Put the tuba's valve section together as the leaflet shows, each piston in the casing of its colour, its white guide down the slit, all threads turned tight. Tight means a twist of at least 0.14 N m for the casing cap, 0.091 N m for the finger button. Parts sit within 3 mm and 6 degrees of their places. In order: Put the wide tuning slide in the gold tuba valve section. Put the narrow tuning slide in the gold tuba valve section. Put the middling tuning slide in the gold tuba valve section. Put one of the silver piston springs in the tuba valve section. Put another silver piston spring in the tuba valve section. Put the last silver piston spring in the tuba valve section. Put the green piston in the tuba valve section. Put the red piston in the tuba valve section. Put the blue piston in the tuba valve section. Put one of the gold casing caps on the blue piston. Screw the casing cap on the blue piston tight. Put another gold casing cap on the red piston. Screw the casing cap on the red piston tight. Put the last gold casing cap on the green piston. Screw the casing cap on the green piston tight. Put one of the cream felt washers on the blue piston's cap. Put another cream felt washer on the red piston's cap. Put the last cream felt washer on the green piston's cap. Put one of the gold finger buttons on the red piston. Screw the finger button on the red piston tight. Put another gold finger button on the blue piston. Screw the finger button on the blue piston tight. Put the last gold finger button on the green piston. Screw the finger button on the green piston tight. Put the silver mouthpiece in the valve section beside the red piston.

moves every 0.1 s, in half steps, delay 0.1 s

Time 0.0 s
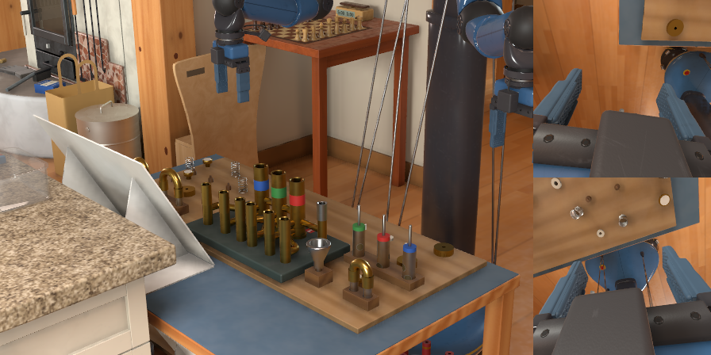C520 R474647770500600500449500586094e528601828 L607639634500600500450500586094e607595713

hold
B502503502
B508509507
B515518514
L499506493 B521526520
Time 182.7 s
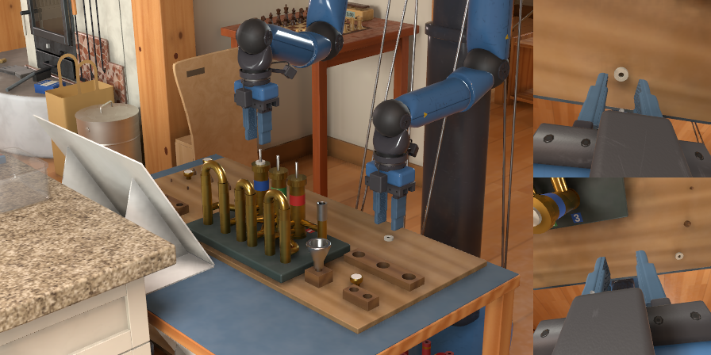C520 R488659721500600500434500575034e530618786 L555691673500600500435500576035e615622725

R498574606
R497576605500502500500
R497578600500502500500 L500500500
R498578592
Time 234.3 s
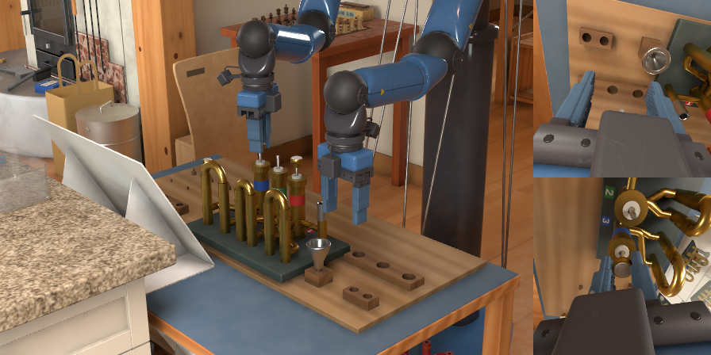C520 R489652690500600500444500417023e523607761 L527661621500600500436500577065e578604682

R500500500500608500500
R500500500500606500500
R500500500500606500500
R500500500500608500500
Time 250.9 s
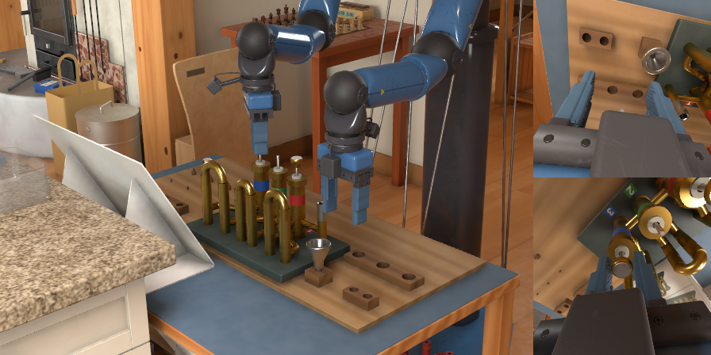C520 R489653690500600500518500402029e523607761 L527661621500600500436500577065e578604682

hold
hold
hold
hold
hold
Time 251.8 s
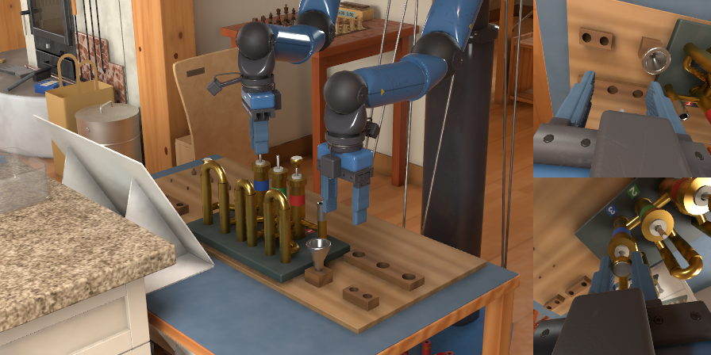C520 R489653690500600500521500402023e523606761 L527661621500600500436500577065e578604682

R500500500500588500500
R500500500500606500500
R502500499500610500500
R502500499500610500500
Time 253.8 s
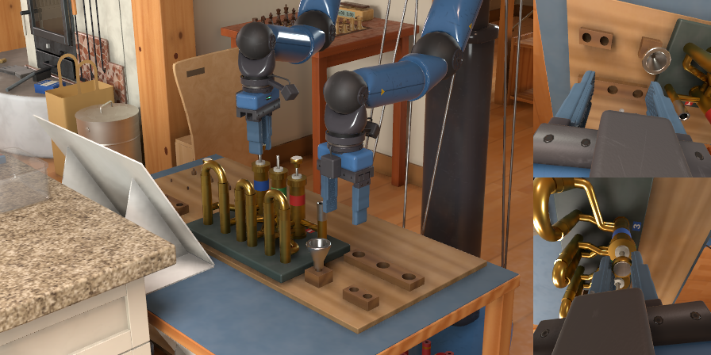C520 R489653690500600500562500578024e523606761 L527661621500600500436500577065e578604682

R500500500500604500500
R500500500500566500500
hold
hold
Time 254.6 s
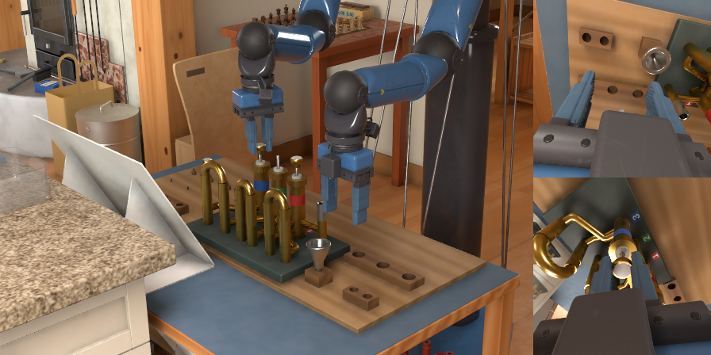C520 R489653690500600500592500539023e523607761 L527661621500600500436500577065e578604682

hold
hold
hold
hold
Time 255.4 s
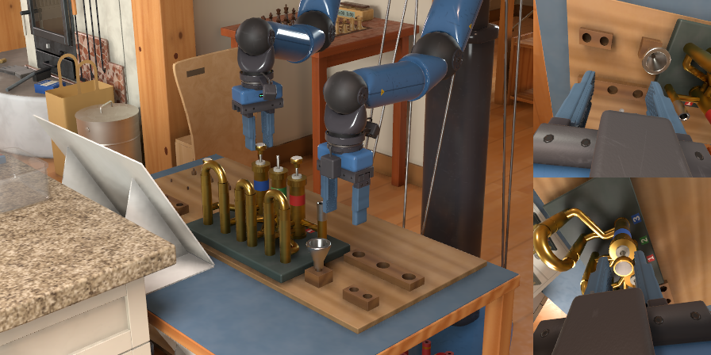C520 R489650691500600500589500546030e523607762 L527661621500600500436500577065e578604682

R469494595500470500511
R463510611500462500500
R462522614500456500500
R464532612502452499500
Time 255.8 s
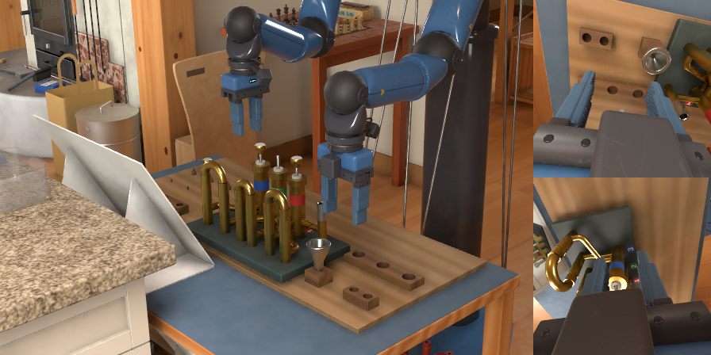C520 R481649711500600499575501566041e523613774 L527661621500600500436500577065e578604682

R465538610503448501500
R463542608501446502500
R463544608501446502500
R463546608503444501500
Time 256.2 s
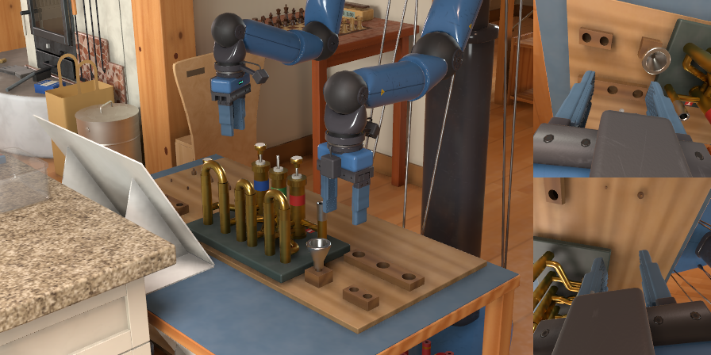C520 R473658735500600499543501590041e527618789 L527661621500600500436500577065e578604682

R465548607502444499500
R466552604500446500500
R466554604501446502500
R466556601501448502500
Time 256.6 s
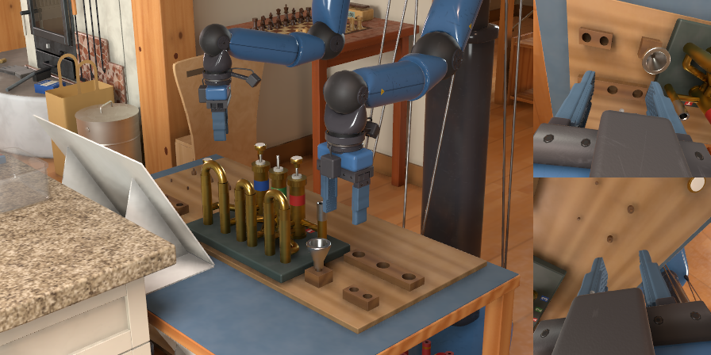C520 R465669759500600499502501600041e532621799 L527661621500600500436500577065e578604682

R466558601501452502500
R467562599501458502500
R468560590501464502500
R476550569503472501500
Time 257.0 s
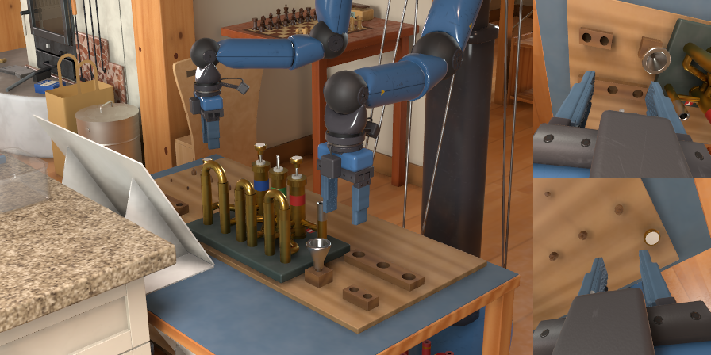C520 R458682781500600499468501595041e535621804 L527661621499600500436500577065e578604682

R485536546503482501500
R491520523
hold
hold
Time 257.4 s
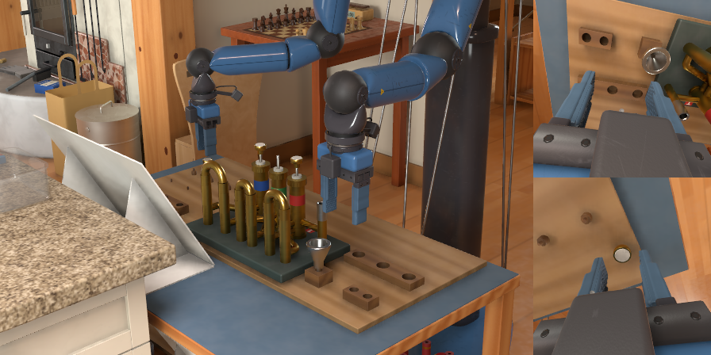C520 R455689789500600500457500590041e533621805 L527661621500600500436500577065e578604682

hold
R500520500
R501540502
R501540502
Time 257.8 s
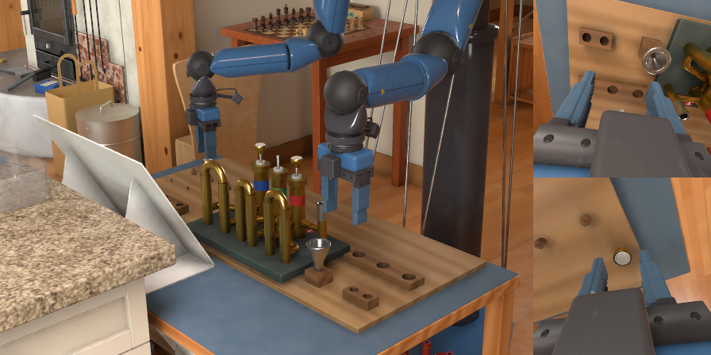C520 R455692789500600500457500590041e533621804 L527661621500600500436500577065e578604682

R500528500
R500514500
hold
hold
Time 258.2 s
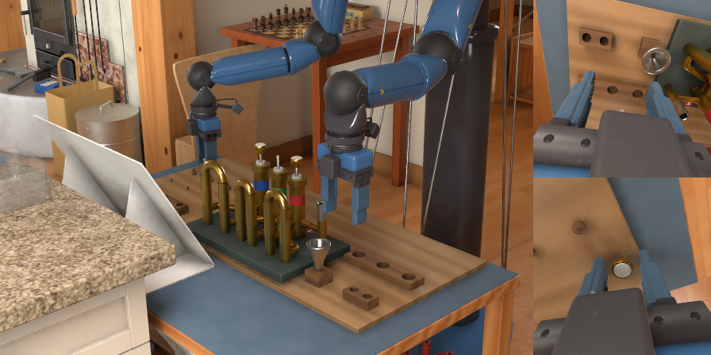C520 R455697789500600500457500591041e531621804 L527661621500600500436500577065e578604682

R502500499500500500460
hold
hold
hold
hold
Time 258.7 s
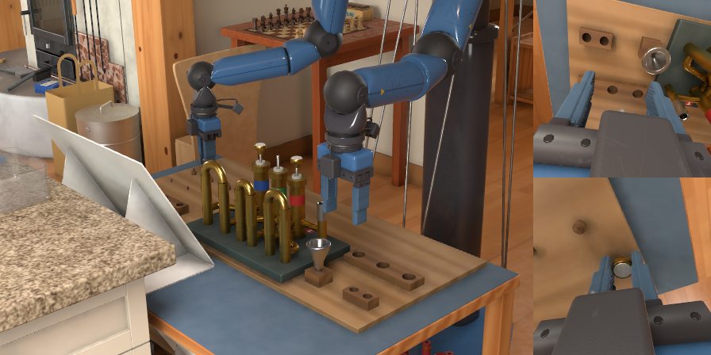C520 R455697789500600500457500590023e531621804 L527661621500600500436500577065e578604682

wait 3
R504476488498490501500
R511450469498476501500
R524438439500452500500
R535434412502430499500
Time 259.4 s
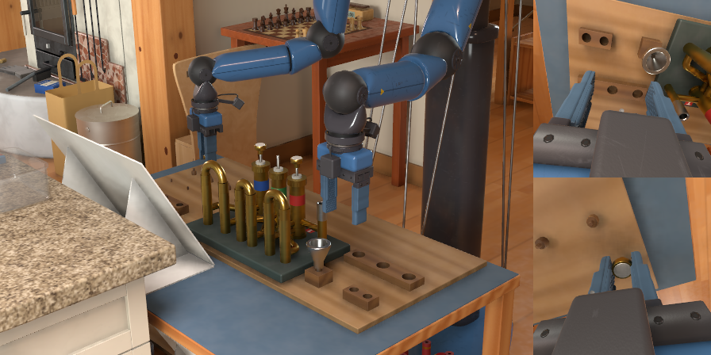C520 R456692786499600500450500586023e533621804 L527661621500600500436500577065e578604682

R539434400501414497500
R540438397499404498500
R540440397499398498500
R538440398499394498500
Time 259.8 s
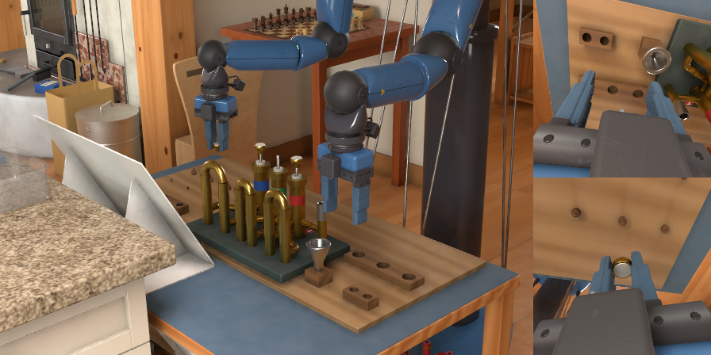C520 R464677765499600501408499540023e535621802 L527661621500600500436500577065e578604682

R537442399499390498500
R538446401499390498500
R538448401499392498500
R538450401499390498500
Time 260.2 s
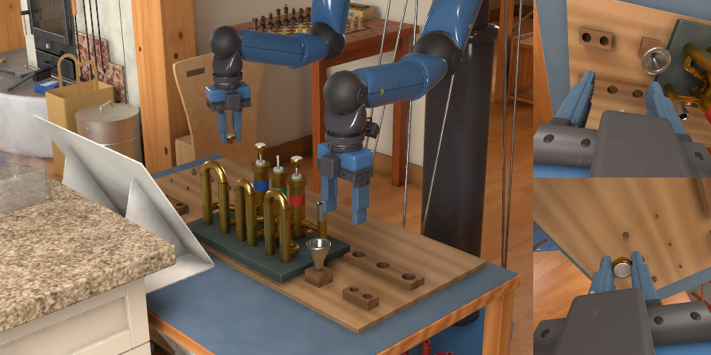C520 R473665743500600500408500460023e532620796 L527661621500600500436500577065e578604682

R538450401500390500500
R537452399500392500500
R539452395499392498500
R540454394499392498500
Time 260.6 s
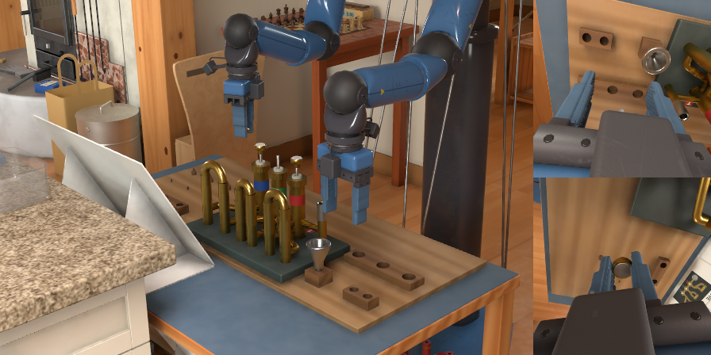C520 R481654721499600501469500405023e527617783 L527661621500600500436500577065e578604682

R543456390499394498500
R543462388499400498500
R545474386500410500500
R541490391498420501500
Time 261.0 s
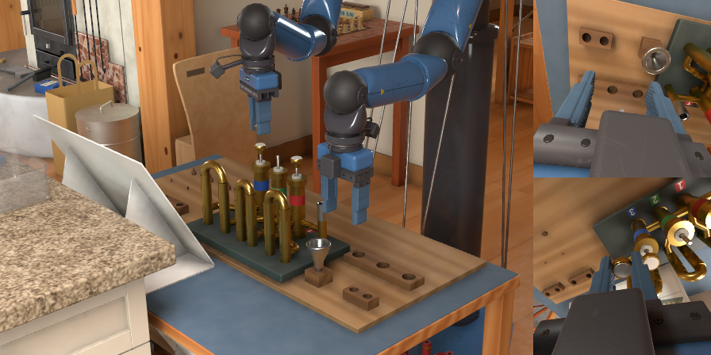C520 R491645697500600501547501412023e524609765 L527661621500600500436500577065e578604682

R529514424497442499500
R516532458497462499500
R505524485497482499500
hold
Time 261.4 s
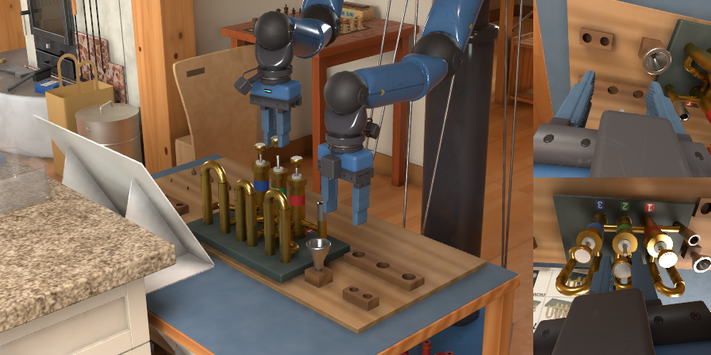C520 R498647679500600501582501443023e525602753 L527661621500600500436500577065e578604682

R499500503
hold
hold
R500506500
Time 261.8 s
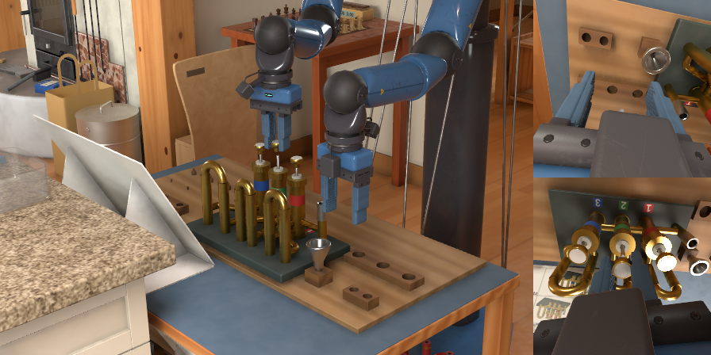C520 R498648679500600500583500444023e525602753 L527661621500600500436500577065e578604682

R500510500
R501510502
R501510502
R500510500
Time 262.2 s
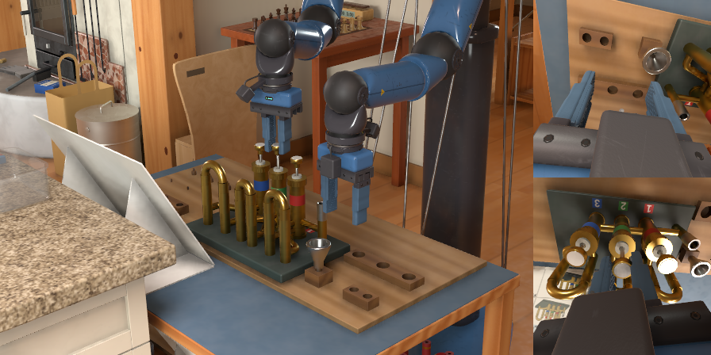C520 R498650679500600500583500444023e525602754 L527661621500600500436500577065e578604682

R500510500
R500510500
R500510500
R500508500
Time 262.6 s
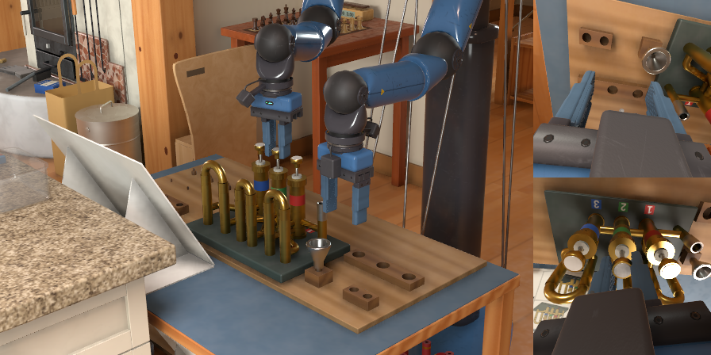C520 R498652679500600500583500444023e525602754 L527661621500600500436500577065e578604682

hold
R500500500
hold
hold
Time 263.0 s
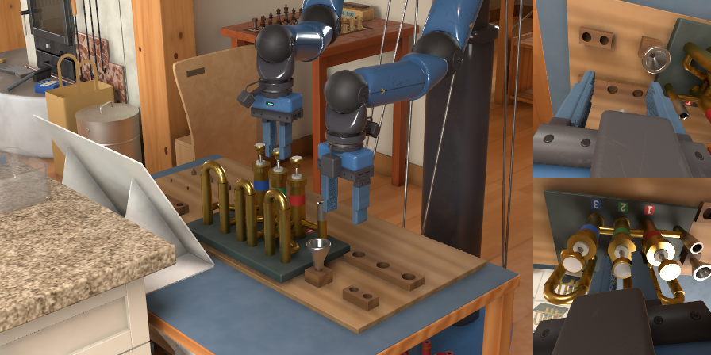C520 R498652679500600500583500444023e525602754 L527661621499600500436500577065e578604682

hold
hold
hold
R498500501500548500500
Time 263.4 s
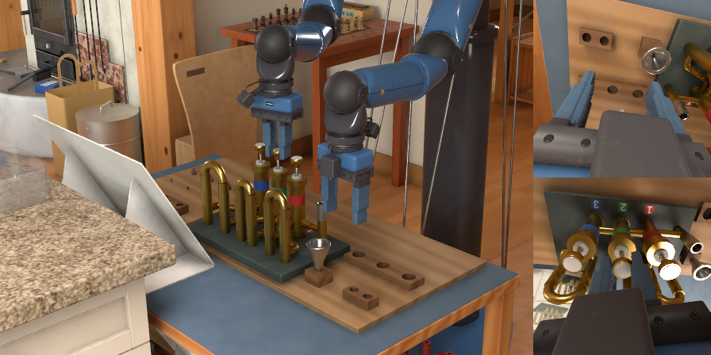C520 R498652679500600500583500444023e525602754 L527661621500600500436500577065e578604682

R498500501500598500500
R500500500500614500500
R500500500501616502500
R500500500501616502500
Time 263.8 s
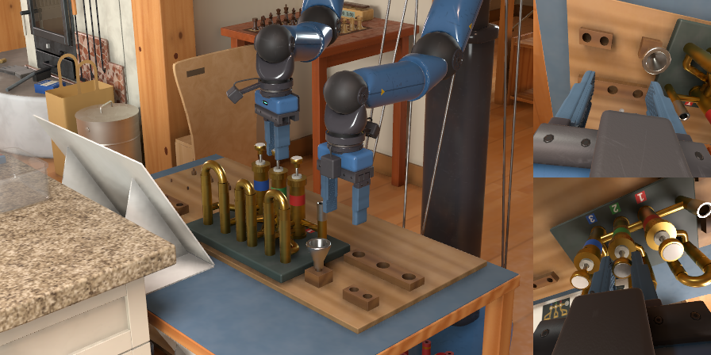C520 R498652679500600500538500408023e525602754 L527661621500600500436500577065e578604682

R500500500500616500500
R498500501500616500500
R500500500500616500500
R500500500500616500500
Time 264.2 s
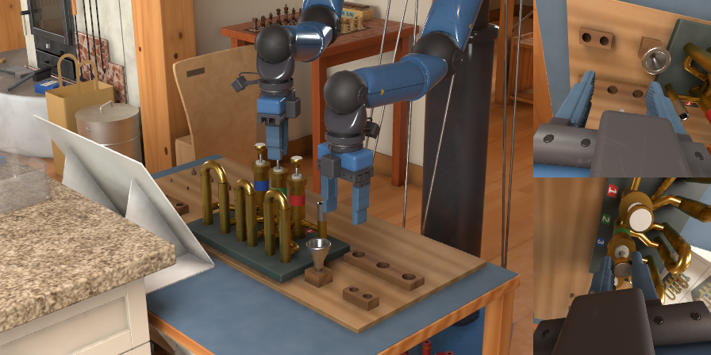C520 R498652679500600500452500412023e525602754 L527661621500600500436500577065e578604682

R500502500500616500500
R500502500500616500500
R500500500498616501500
R500500500498616501500
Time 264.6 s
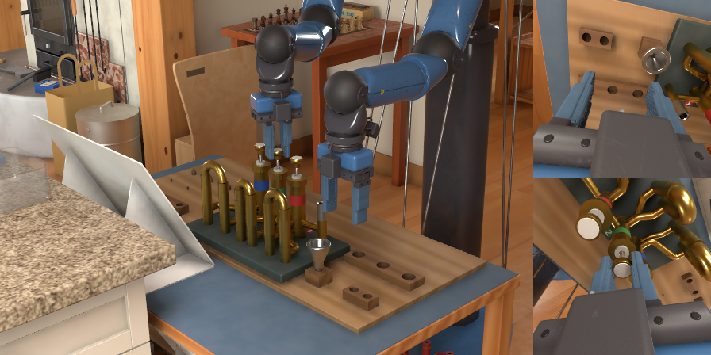C520 R498652679500600500402500482023e525602754 L527661621500600500436500577065e578604682

R500502500500616500500
R500502500500616500500
R500502500498616501500
R500500500498616501500
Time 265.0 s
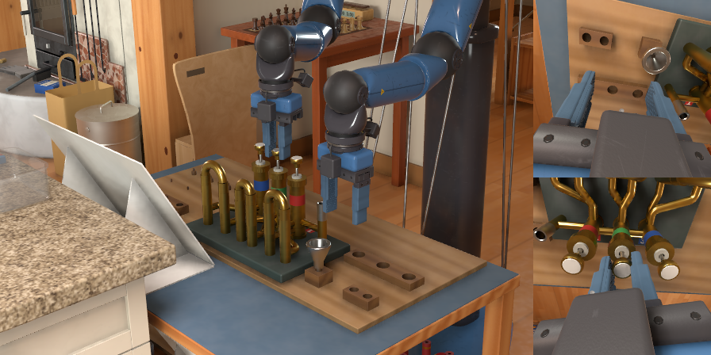C520 R498652679500600501424500565023e525602754 L527661621500600500436500577065e578604682

R500500500500616500500
R500502500500616500500
R500502500498616501500
R500500500498616501500
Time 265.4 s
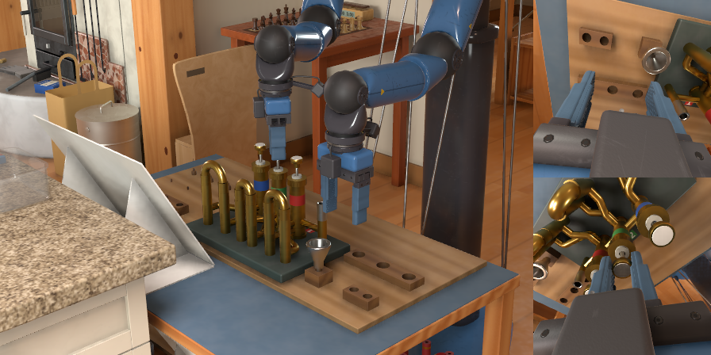C520 R498652679500600500503500600023e525602754 L527661621500600500436500577065e578604682

R500500500500616500500
R499502498500616500500
R499502498501616502500
R500502500499616503500
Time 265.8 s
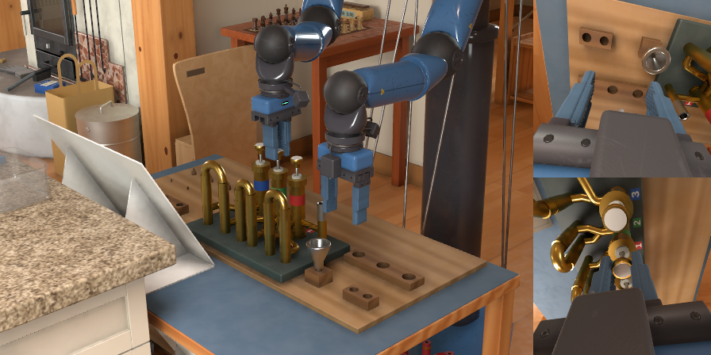C520 R498652679500600500580500560023e525602754 L527661621500600500436500577065e578604682

R500502500499608503510
R499502498500566500507
R499502498500522500500
hold
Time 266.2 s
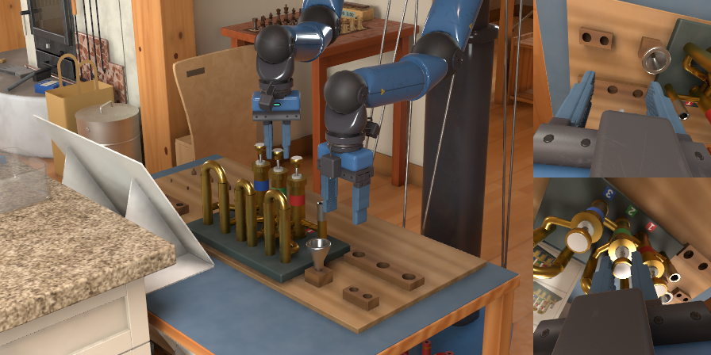C520 R498652679500600500600500492023e525602754 L527661621500600500436500577065e578604682

R500500500501492502500
R501498502500454500500
R501498502500412500500
R501498502500394500500
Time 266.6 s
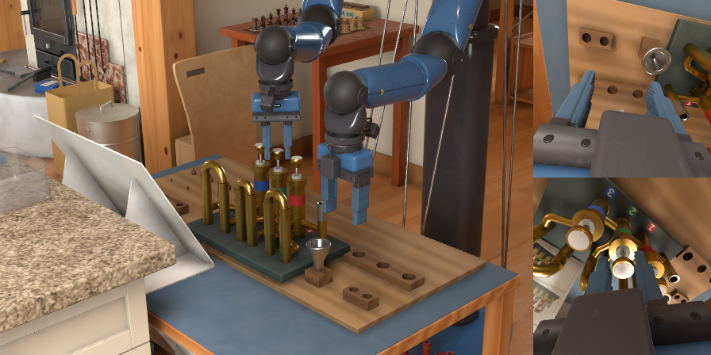C520 R498653679500600500600500505030e525602754 L527661621500600500436500577065e578604682

R500500500500390500500
R500500500500390500500
R500500500500390500500
R500498500500390500500
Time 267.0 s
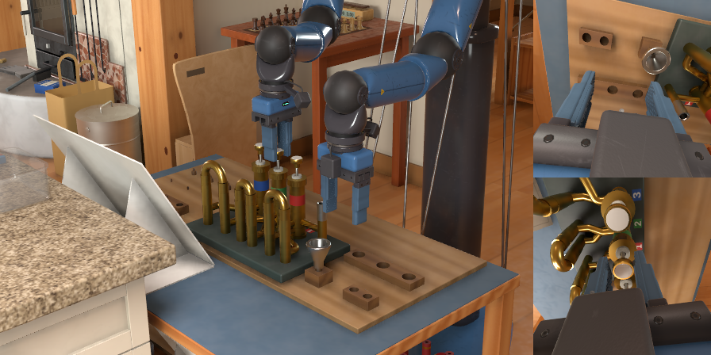C520 R498653679500600500563500577030e525602754 L527661621500600500436500577065e578604682

R501498502500390500500
R501500502502390499500
R500500500502392499500
R500498500500392500500
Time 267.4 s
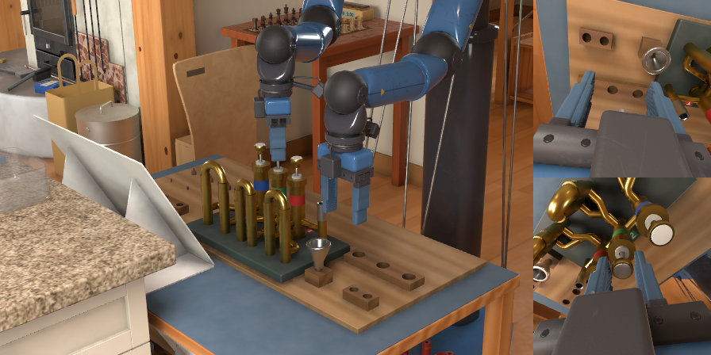C520 R498653679500600500484500599030e525602754 L527661621500600500436500577065e578604682

R500500500500390500500
R500500500500390500500
R500498500500390500500
R501500502502390499500
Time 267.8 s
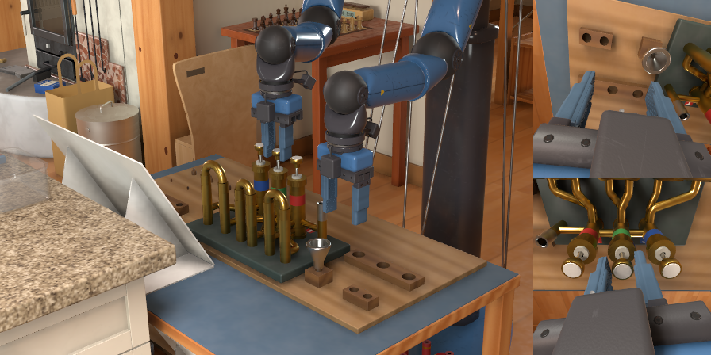C520 R498653679499600500416500554030e525602754 L527661621500600500436500577065e578604682

R501500502502390499500
R500498500500390500500
R500498500500392500500
R500500500500392500500
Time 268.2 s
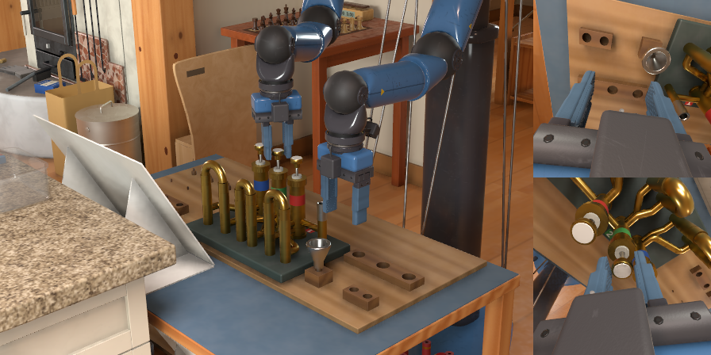C520 R498653679500600500404500473030e525602754 L527661621500600500436500577065e578604682

R500500500500390500500
R500500500500390500500
R500500500500398500470
R500500500500438500500
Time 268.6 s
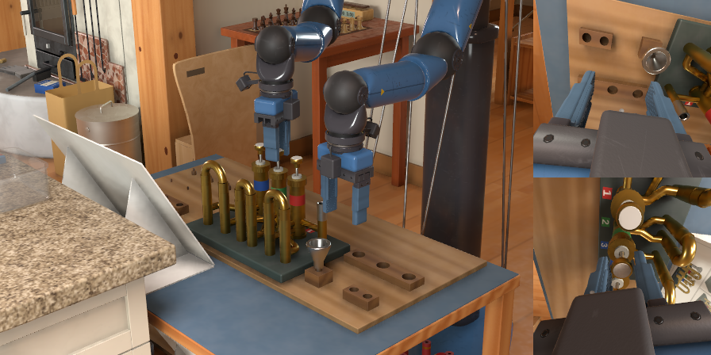C520 R498653679500600500456500410030e525602754 L527661621500600500436500577065e578604682

R501498502500478500500
hold
hold
R500500500
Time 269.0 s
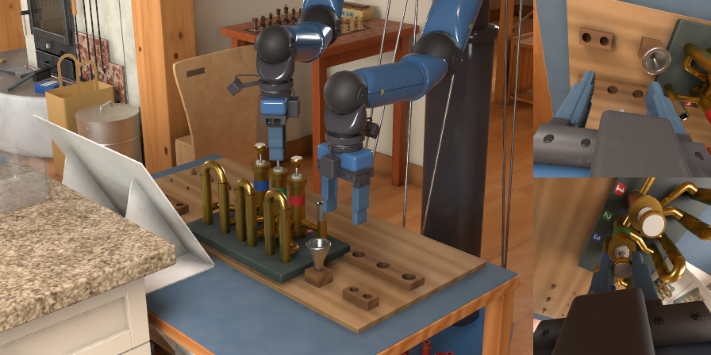C520 R498653679500600500483500401023e525602754 L527661621500600500436500577065e578604682

R500500500500508500500
R500500500500548500500
R500500500500590500500
R500500500500606500500
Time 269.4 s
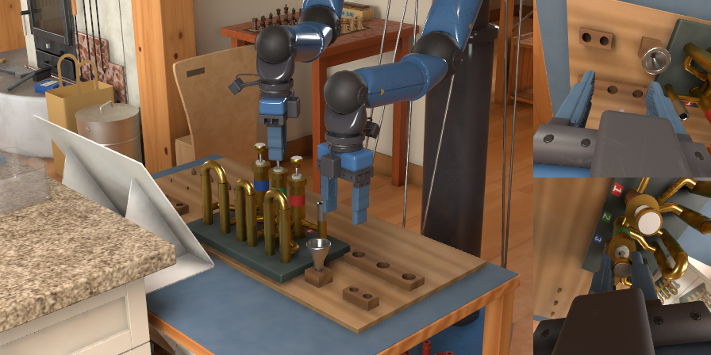C520 R498653679500600500468500405023e525602754 L527661621500600500436500577065e578604682

R500500500500608500500
R500500500500610500500
R500500500500610500500
R500500500500610500500
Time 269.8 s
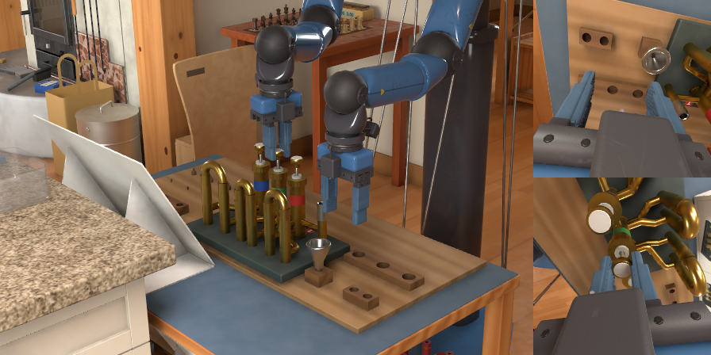C520 R498653679500600500408500460023e525602754 L527661621500600500436500577065e578604682

R500500500500610500500
R500500500500610500500
R500500500500610500500
R500500500498610501500
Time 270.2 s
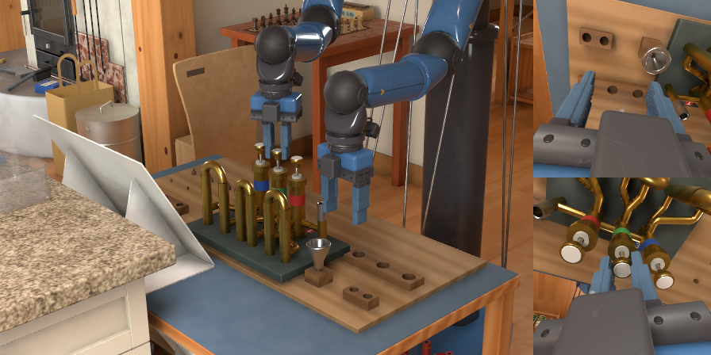C520 R498653679500600500409500542023e525602754 L527661621500600500436500577065e578604682

R500500500498608501500
R499500498500608500500
R499500498500610500500
R499500498500610500500
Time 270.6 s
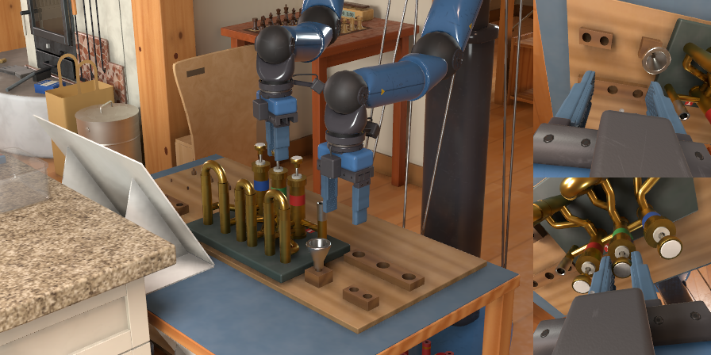C520 R498653679500600500470500595023e525602754 L527661621500600500436500577065e578604682

R500500500499610503500
R500500500499610503500
R498500501500610500500
R498500501500610500500
